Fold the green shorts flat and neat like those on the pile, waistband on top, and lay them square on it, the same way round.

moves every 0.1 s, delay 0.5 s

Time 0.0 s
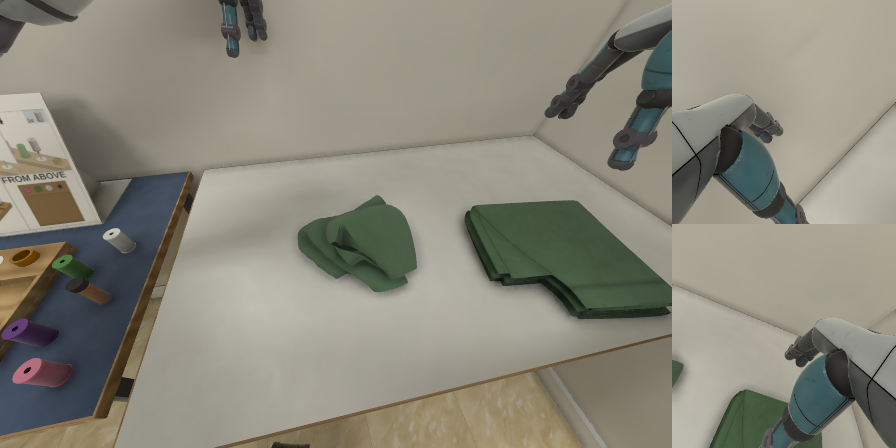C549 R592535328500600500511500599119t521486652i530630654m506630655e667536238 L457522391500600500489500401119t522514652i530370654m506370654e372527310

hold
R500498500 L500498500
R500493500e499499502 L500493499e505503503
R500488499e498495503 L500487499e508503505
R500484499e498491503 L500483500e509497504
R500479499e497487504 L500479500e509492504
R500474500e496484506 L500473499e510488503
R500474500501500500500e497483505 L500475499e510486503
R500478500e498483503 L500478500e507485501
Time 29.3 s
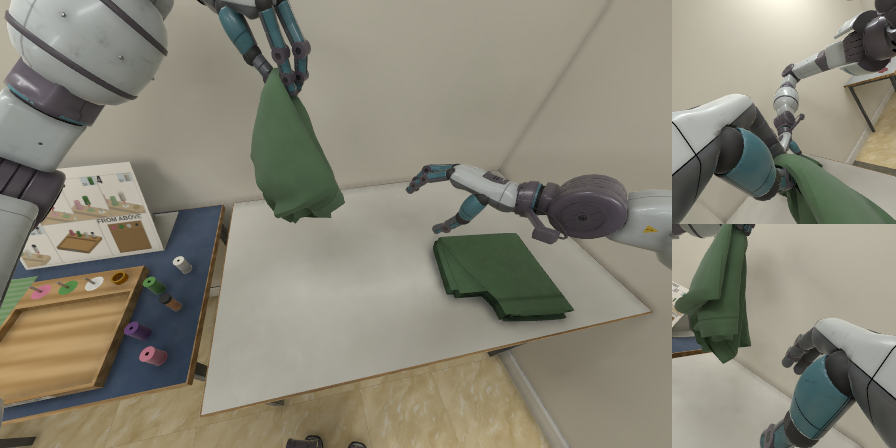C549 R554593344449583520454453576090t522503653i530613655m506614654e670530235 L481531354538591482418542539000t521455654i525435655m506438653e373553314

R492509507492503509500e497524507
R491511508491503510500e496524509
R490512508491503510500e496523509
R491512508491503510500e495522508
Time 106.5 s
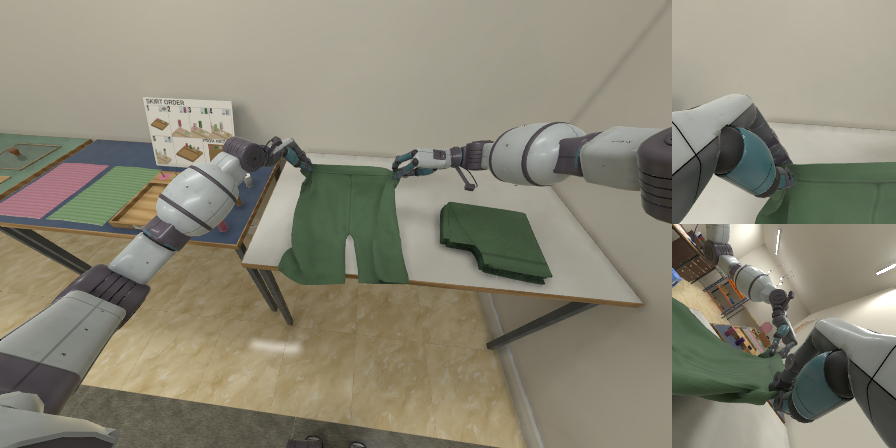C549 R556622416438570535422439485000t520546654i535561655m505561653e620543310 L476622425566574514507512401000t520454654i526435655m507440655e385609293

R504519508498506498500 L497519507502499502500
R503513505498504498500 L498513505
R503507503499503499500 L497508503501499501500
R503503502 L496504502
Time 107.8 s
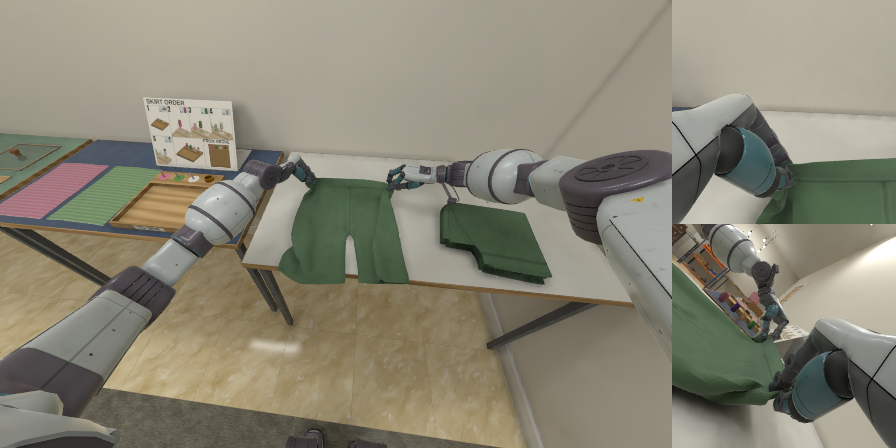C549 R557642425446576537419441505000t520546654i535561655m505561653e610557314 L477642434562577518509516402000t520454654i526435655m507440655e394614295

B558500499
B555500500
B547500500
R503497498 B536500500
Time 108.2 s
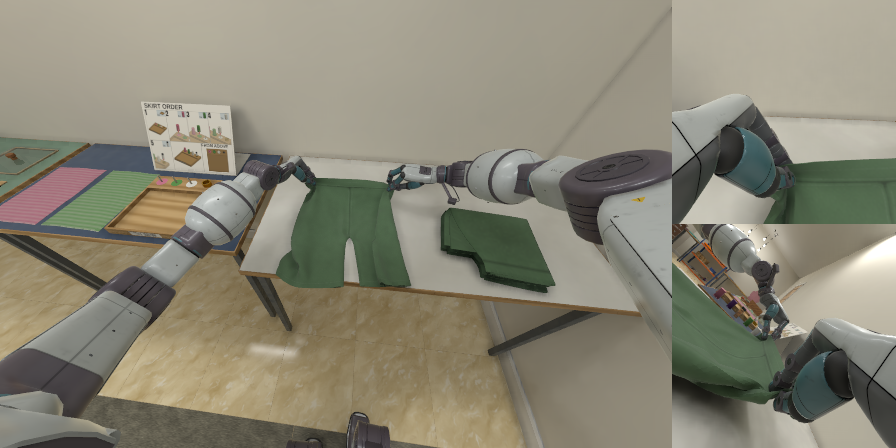C549 R557642425447576537419441504000t520546654i535561655m505561653e610557316 L477642434561577519509517402000t521454654i526435655m507440655e394614296

B522500500
hold
hold
hold
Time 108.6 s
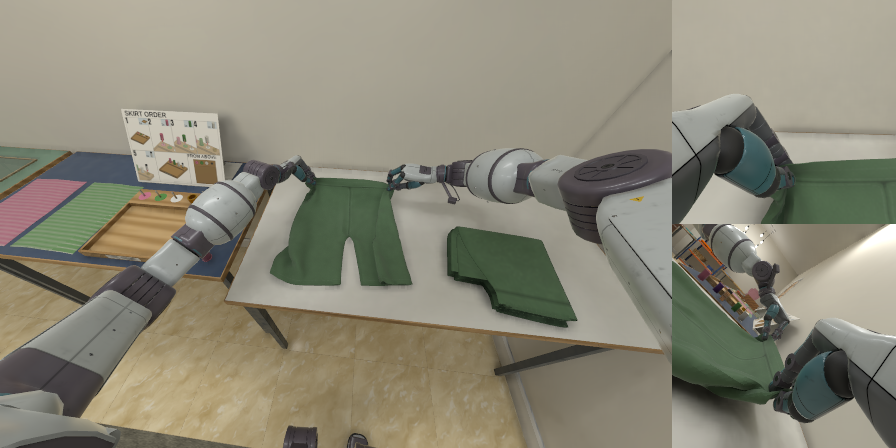C549 R557643425447576536419441505000t520546654i535561655m505561653e610557313 L477643433561577518509516402000t521454654i526435655m507440655e394614294

hold
hold
hold
hold
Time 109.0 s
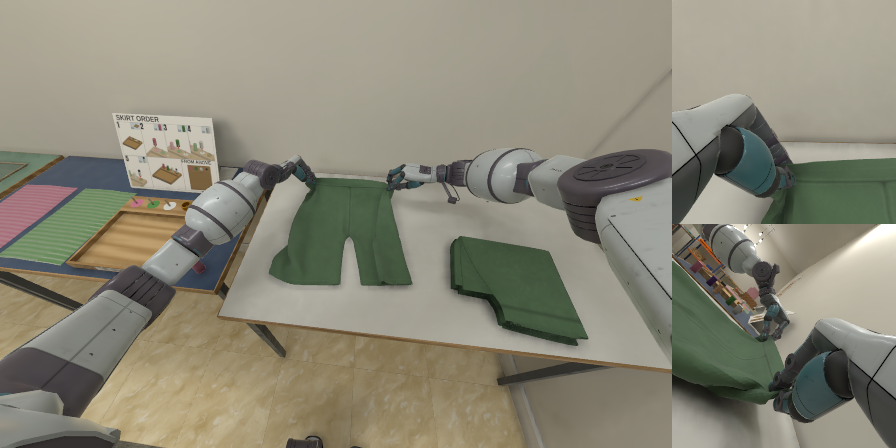C549 R557642425447576536419441505000t520546654i535561655m505561653e610557314 L477643433562577518509516402000t521454654i526435655m507440655e394614295

hold
hold
hold
R500500501500500500500 L500501501
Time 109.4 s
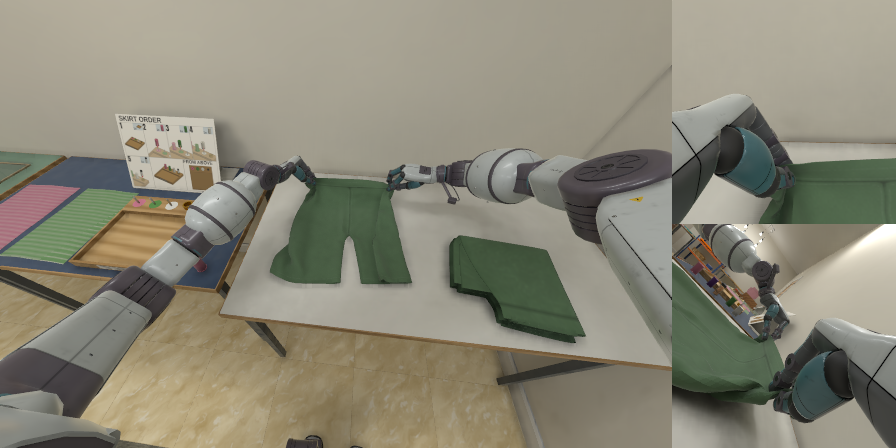C549 R557642425447576536419441505000t520546654i535561655m505561653e610557314 L477643433561577518509516402000t521454654i526435655m507440655e394614295

hold
R502501500 L499502500
R502502501 L498504501
R502506502 L498508502
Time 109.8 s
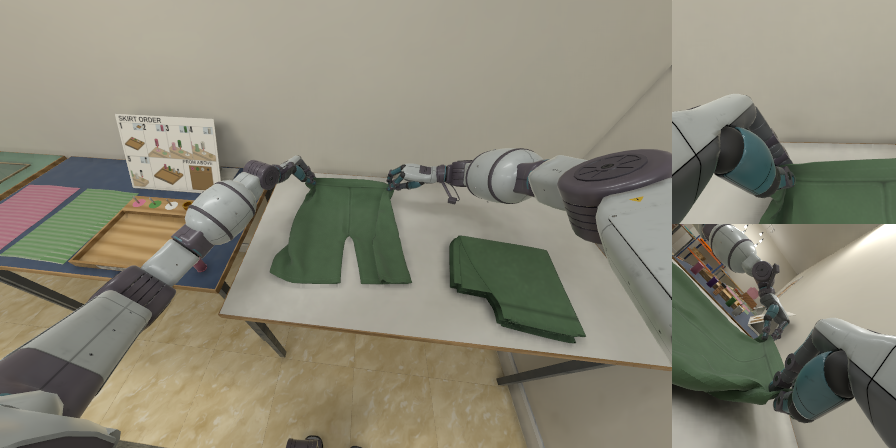C549 R557642425447576536419441504000t520546654i535561655m505561653e610557315 L477642434562577518509516402000t521454654i526435655m507440655e394614296

R503509503 L498511504
R503511504 L497515505
R503510505 L497516505
R503510504 L497514504
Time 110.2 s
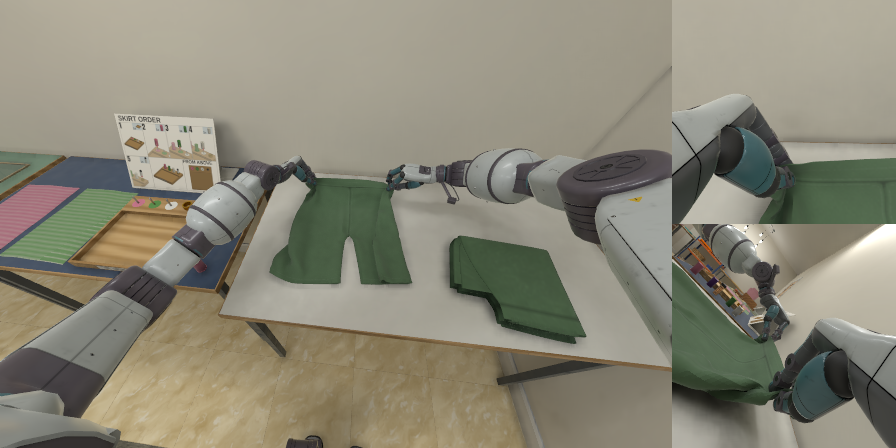C549 R556642425446576536419441504000t520546654i535561654m505561653e609558315 L477643434561577518509516402000t520454654i526435655m507440655e394614296

R503508503 L497512503
R503505502 L496508503
R503504501 L497505502500500500500
R503501501 L497502501
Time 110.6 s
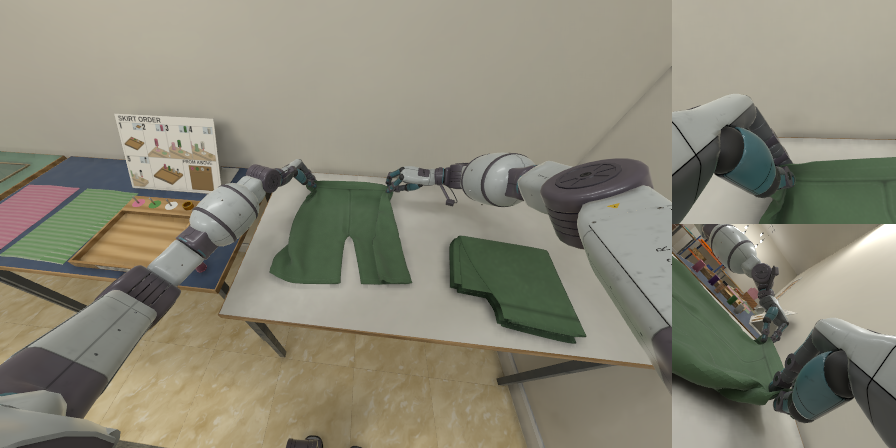C549 R557647426446576536419441504000t520546654i535561655m505561653e605563315 L477649436562577518509516402000t520454654i526435655m507440655e396615296

hold
hold
hold
Lt504471489i503520492m500508496
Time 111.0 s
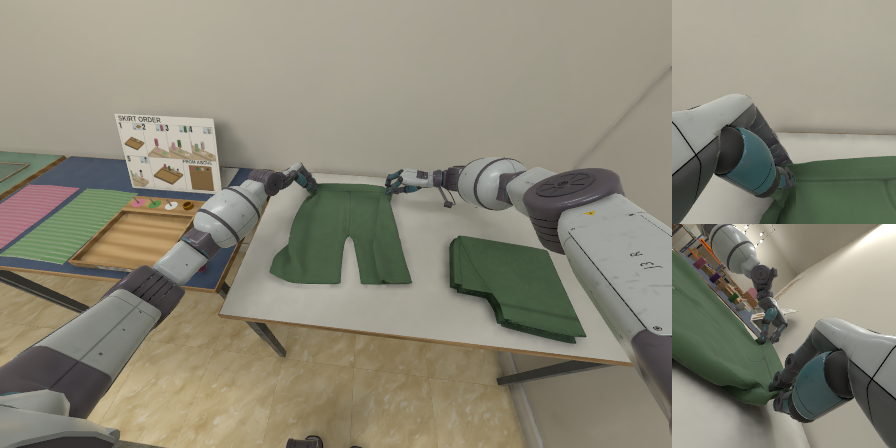C549 R557649427446576536419441504000t520546654i535561655m505561653e602567316 L477652437562577518509516402000t521454654i526435655m507440655e398615297

Lt503483493i503510496m499499498
Lt501502498i503493499m500490498
Lt500513499i502483500m500483500
Lt500515500i502482501m500478501
Lt500513500i502486499m500486501
Lt500504500i501495499
Li500499499
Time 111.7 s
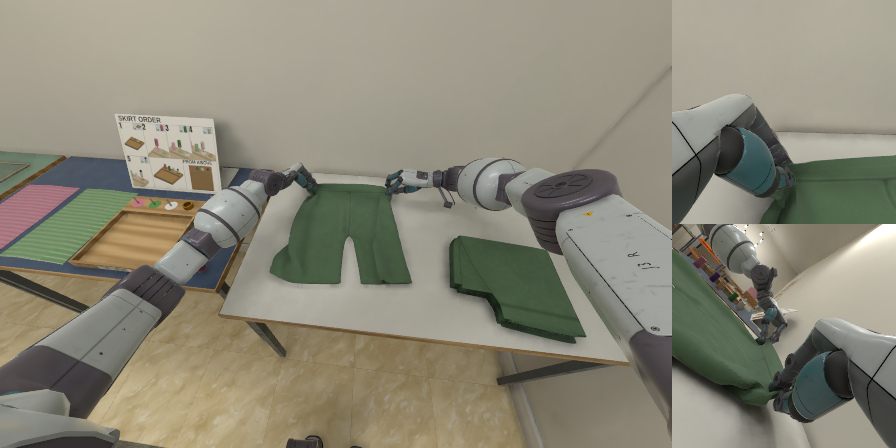C549 R557650427446576536419441504000t520546654i535561654m505561653e602567316 L477653437562577518509516402000t521454654i527435655m506438654e398615297

hold
hold
Li500501500
hold
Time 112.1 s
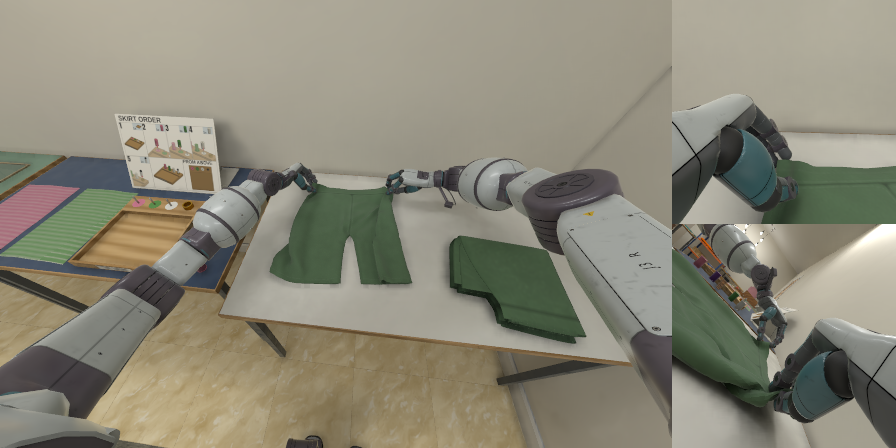C549 R557649427447576536419441504000t520546654i535561654m505561653e602567316 L476653437562577518509516402031t522468653i530417654m506417654e398615297

hold
L497497501t500503500i500497500m500497500
L493492502t500507500i500493500m500493500
L489485502501502501500t500510500i500490500m500490500
L487480501502505502500t500511500i500489500m500489500
L488475499504509504500t500508500i500492500m500492500
L490474496506512505500t500505500
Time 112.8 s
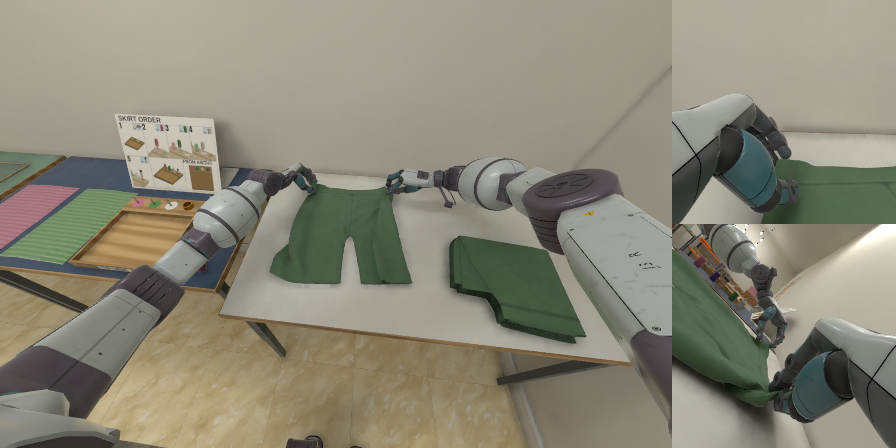C549 R557649428447576536419441505000t520546654i535561654m505561653e602567316 L476652437562577518509516402032t521468653i530416654m506416654e397615297

L492477494506513505500
L493480492506513505500
L494483490505514505500
L494486487505514506500
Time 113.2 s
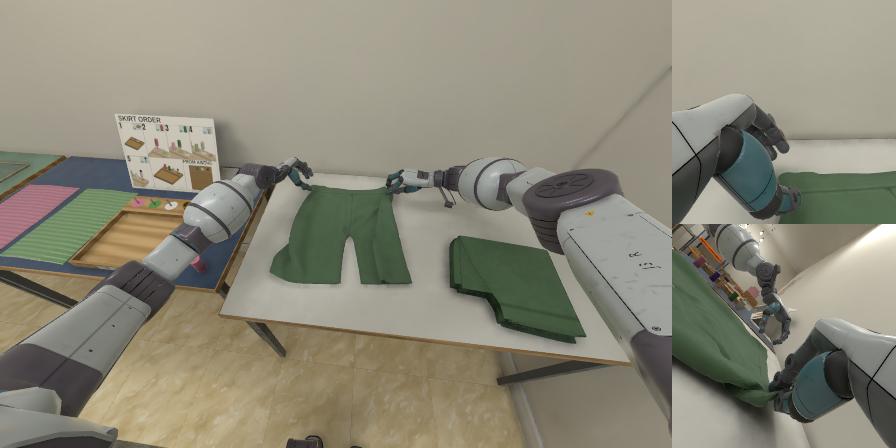C549 R557649428447576536419441504000t520546654i535561654m505561653e602567316 L471644437560578517501520402056t521480653i530404654m506403654e392610298

L495487483504514506500e485488498
L494489479503514506500
L493490475503514506500
L493491471503514507500
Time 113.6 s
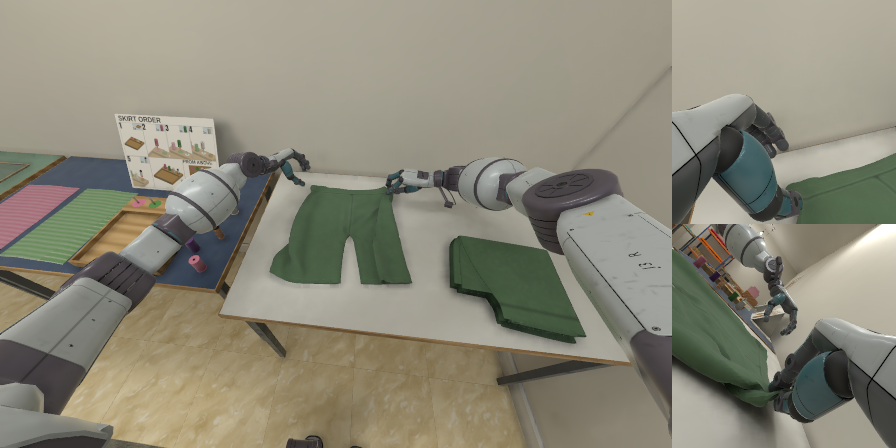C549 R557649428447576536419441504000t520546654i535561654m505561653e602567316 L467635434556582513480528406059t521482653i530402654m506402654e385604298

L493492467503514507500
L493492465503514506500
L493493463503514506500
L493493462503514507500
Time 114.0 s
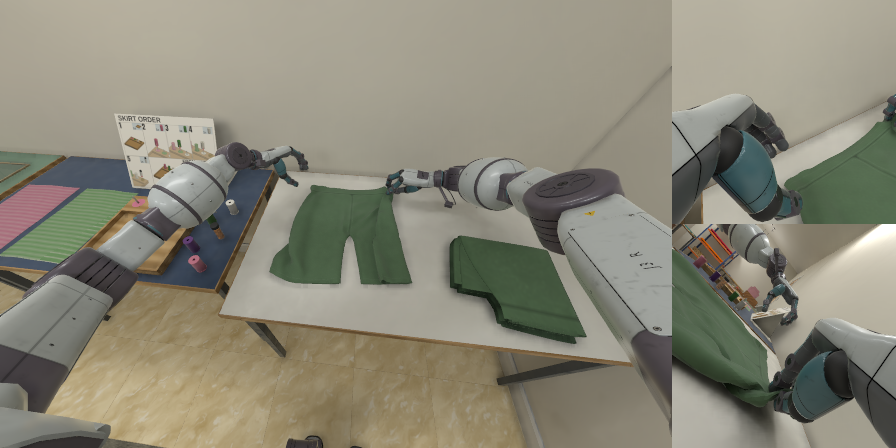C549 R557649427447576536419441504000t520546654i535561654m505561653e602566316 L465630425550586507459531414059t521482653i530402654m506402654e378599296

L493494461503514507500e479488484
L493495461503514506500e479487484
L493497461503514506500
L494498462502514507500
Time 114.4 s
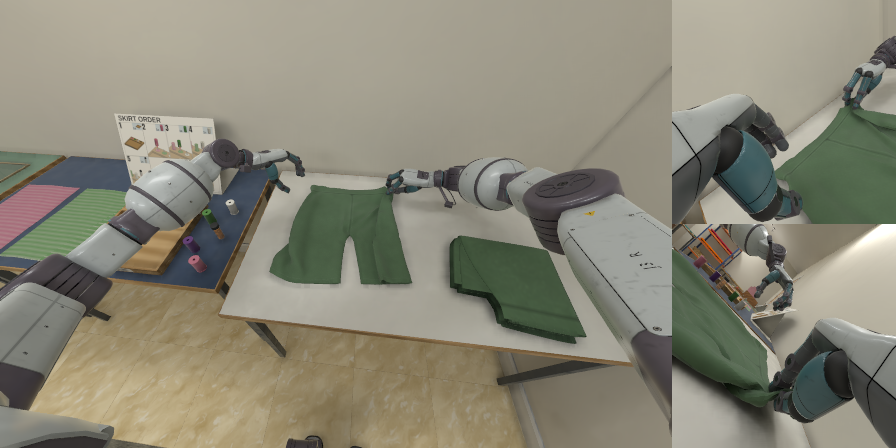C549 R557649427447576536419441504000t520546654i535561654m505561653e602566316 L461627409541591504439531427059t521482653i530402654m506402654e369596290

L495498465502514507500
L495500467502514506500
L495502467501514506500
L496503468501514507500
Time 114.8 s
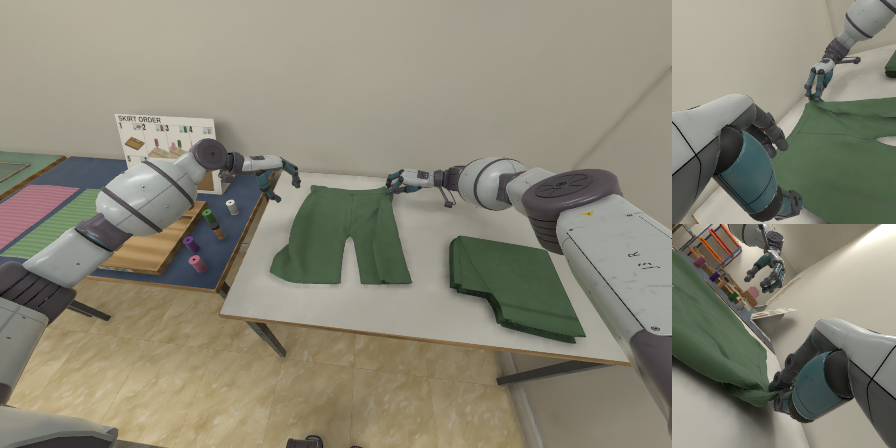C549 R557650428447576536419441504000t520546654i535561654m505561653e602567316 L458625392532595502423528443059t521482653i530402654m506402654e360592283

L497506468501514507500
L498509468500514506500
L498510469500515506500
L498512469500515507500e494494496
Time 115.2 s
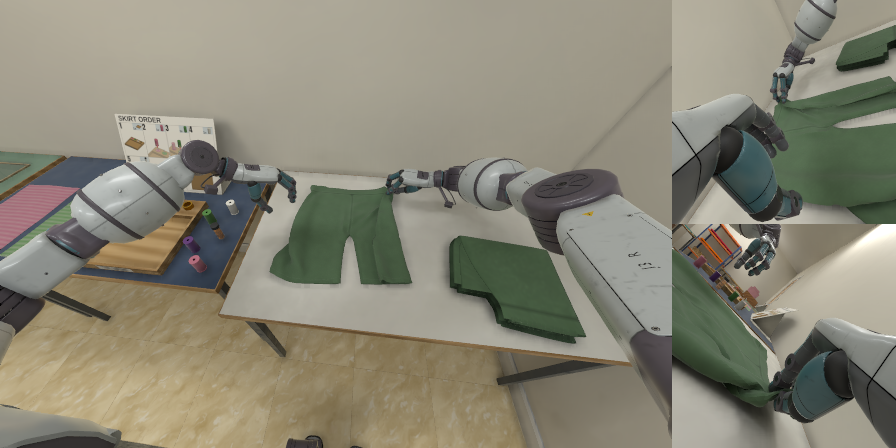C549 R557650428447576536419441505000t520546654i535561654m505561653e602567316 L455625377523597501410521461059t521482653i530402654m506402654e355588277

L498514468500514507500
L498514469501514506500
L500514471501513505500
L500513476500511505500
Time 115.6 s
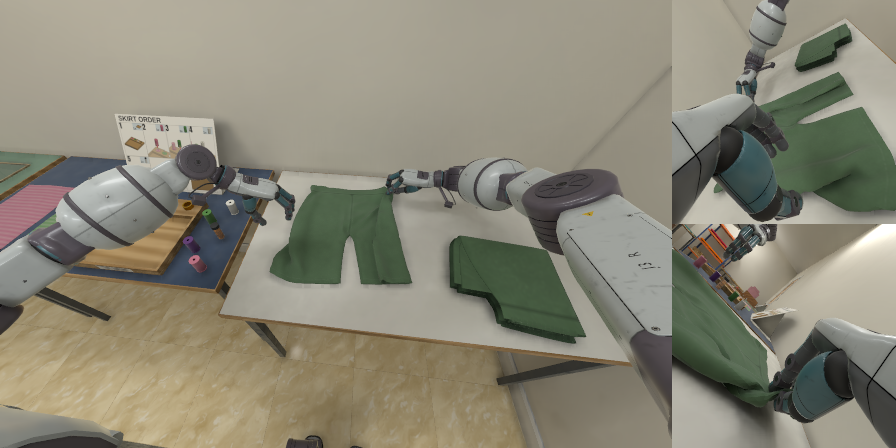C549 R557650428447576536419441504000t520546654i535561654m505561653e602567316 L453628363513599500403513482059t521482653i530402654m506402654e352585274

L499510483500507504500
L500506490500504502500
L500503495499502501500
hold
